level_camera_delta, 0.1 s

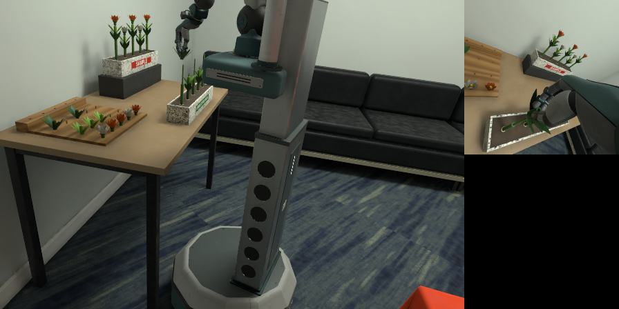R -191 204 1421, -1 100 0, -64 -1 77, 5, tips 15 35 124, 24 54 125, 6 57 125. Base. Camera 1281, 5 43 90, 99 -11 0

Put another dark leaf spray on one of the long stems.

R506501503500501499495t500506499i499498500m500495498 B500500500
